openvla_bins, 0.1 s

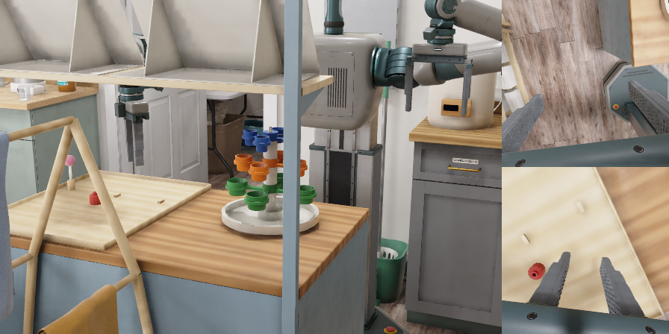R -317 -22 1911, 1 97 25, 49 21 -85, 46. L 474 -150 1784, 0 97 26, -91 -10 40, 128. Base. Camera 618, 0 -97 -26

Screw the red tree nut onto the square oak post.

113 135 136 128 128 128 92 128 128 128 128 128 128 255 128 128 128
